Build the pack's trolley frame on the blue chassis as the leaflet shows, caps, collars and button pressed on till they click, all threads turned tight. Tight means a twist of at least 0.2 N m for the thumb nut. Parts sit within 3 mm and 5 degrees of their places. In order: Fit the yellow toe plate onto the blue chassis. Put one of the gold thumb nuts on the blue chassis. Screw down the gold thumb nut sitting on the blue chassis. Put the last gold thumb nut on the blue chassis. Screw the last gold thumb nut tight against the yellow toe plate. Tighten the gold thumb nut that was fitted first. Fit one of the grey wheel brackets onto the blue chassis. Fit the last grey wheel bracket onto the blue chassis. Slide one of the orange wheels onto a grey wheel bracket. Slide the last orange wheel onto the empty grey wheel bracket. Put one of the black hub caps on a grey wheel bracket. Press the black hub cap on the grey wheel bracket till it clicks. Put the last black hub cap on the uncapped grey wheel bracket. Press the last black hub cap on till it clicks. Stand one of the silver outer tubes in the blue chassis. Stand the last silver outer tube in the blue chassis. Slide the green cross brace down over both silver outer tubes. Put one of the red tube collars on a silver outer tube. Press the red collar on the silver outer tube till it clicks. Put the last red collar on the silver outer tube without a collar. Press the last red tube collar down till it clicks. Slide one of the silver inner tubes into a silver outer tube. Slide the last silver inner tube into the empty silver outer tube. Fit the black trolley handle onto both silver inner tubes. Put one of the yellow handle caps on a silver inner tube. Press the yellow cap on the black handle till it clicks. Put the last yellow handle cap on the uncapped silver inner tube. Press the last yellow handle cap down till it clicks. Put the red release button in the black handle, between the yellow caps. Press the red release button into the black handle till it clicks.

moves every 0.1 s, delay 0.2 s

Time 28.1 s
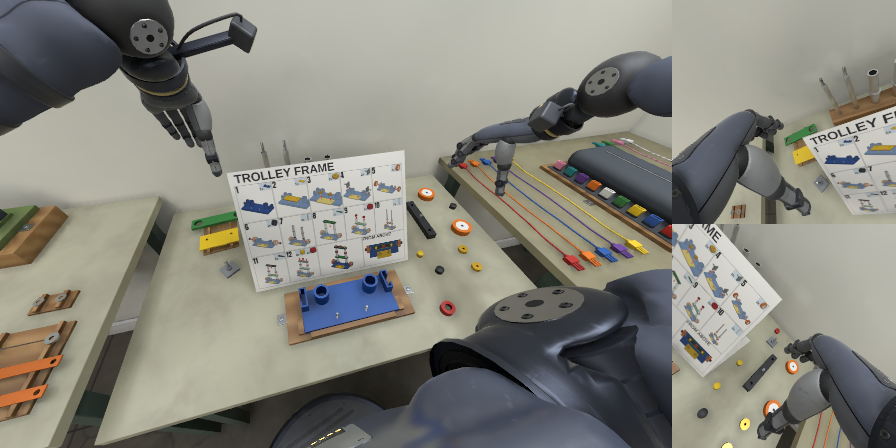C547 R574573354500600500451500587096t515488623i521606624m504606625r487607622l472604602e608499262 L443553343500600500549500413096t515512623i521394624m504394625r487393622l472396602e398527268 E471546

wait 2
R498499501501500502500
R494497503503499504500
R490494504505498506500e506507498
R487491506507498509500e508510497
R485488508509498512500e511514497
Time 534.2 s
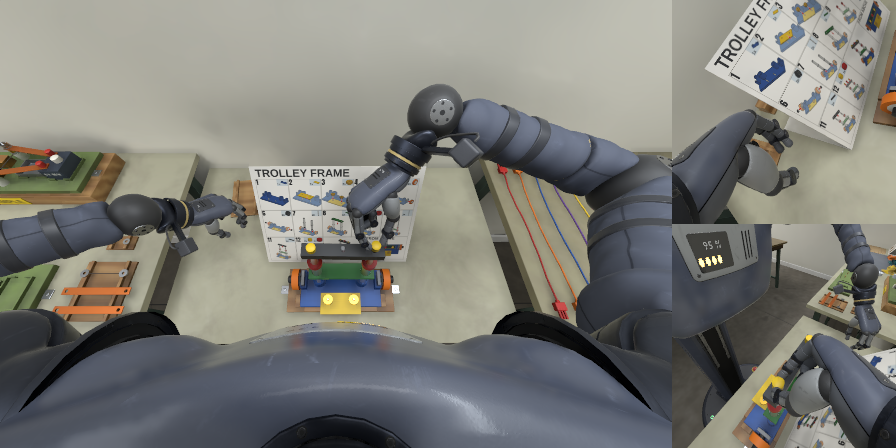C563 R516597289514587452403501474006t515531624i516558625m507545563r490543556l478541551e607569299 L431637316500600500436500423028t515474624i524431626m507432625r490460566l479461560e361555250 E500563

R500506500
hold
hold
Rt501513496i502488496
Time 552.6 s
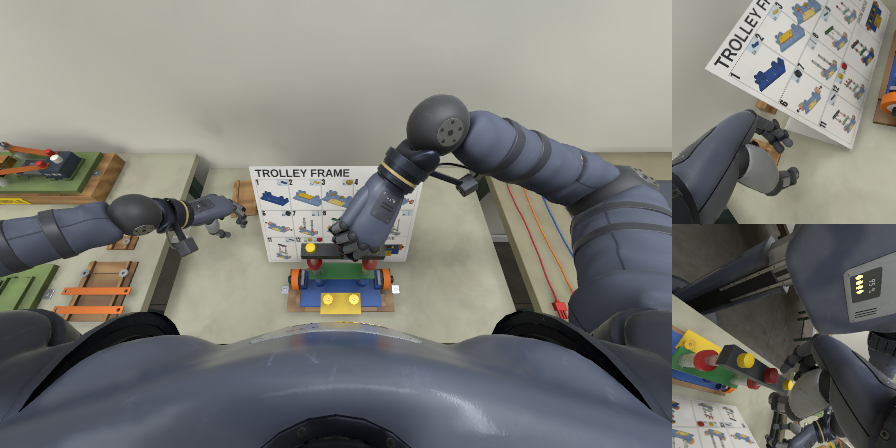C563 R503596291452586514474501403018t515524624i515570625m506544573r490540565l478540558e604575299 L431637316500600500436500423028t515474624i524431626m507432625r490460566l479461560e361555250 E500563

R501505503l500499501
R500508500
R500509500
R501512500501500499500
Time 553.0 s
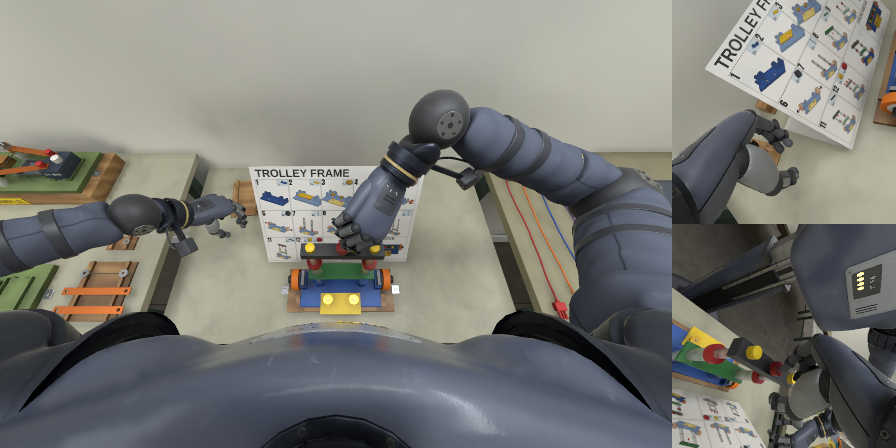C563 R504597294451586513475501403018t515524624i515569625m506544574r490540566l479539559e604576298 L431637316500600500436500423028t515474624i524431626m507432625r490460566l479461560e361555250 E500563

R500514501
R500514501i501502501
R500514502i501503502
Ri501504502
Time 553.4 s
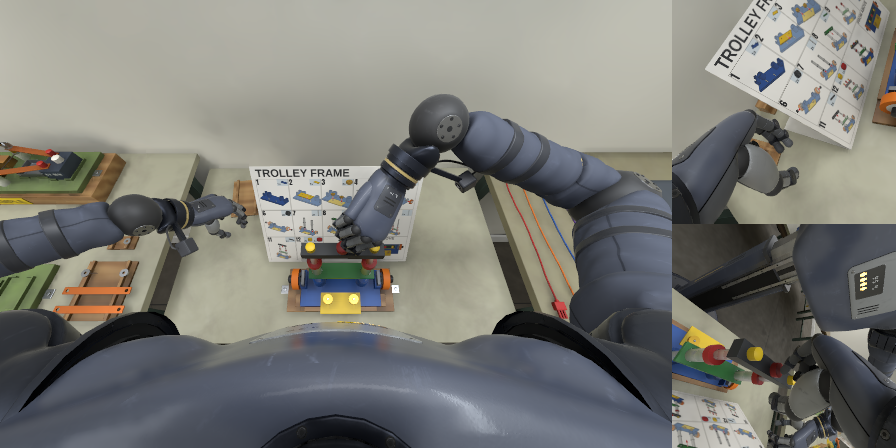C563 R504598294450586513475500403017t515524624i515567624m506544574r490540566l478539559e605577298 L431637316500600500436500423028t515474624i524431626m507432625r490460566l479461560e361555250 E500563

hold
R501513502i501505502 L499500501t500502500i499498500m500498500
R500499501501500499500i501505503e499494503 L490500497t500511500i499490500m500490500
R500482500500500500500t500496500i501508502 L478499491t500519500i500482500m500482500
R498469500499499500500t500488500i502515500 L466498485t500519500i500482500m500482500
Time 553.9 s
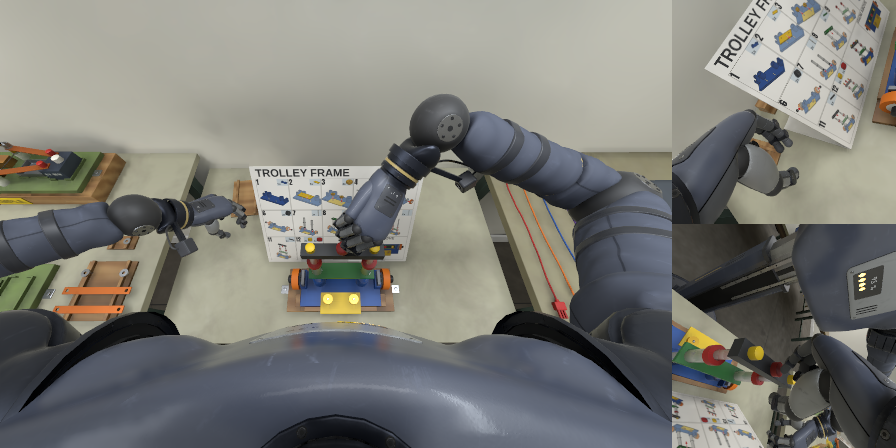C563 R505597293450586512475499403018t515524624i514570625m506544574r490540566l478539559e605577298 L430637316501600500436500424030t515475624i524430626m507430625r490460566l479461560e361555250 E500563

R499464499499497499500t500481500i500517499 L458499480500501500500t500512500
R499460499499499500500i499512499 L455499477e500480462
R500456500500502501500 L456499477501500501500e503483463
R501460500501502500500 L457500477e505486465
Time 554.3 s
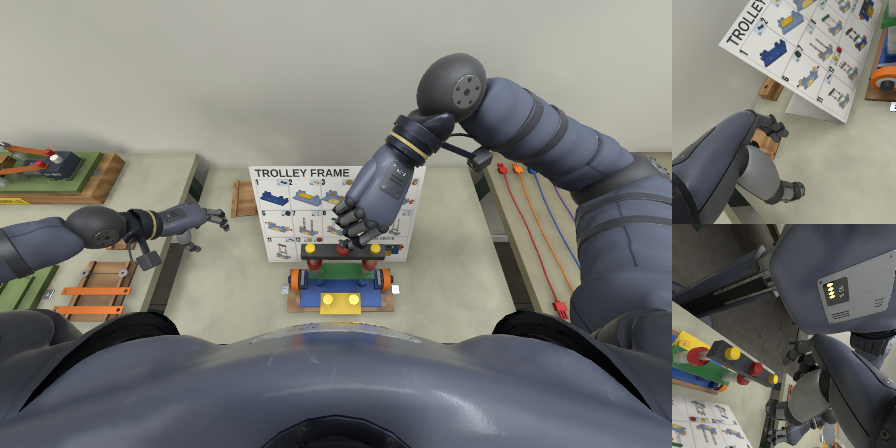C563 R504584293450586510477497403040t515510625i516587626m506544574r490540566l478539559e603571301 L415637308500600499435500424068t515495625i524411626m507411626r490460566l479461560e360548237 E500563

R501469499502501500500 L458501477500500500500
R500483499 L465502480
R499494500501500500500 L474501485500500500500
L486501492
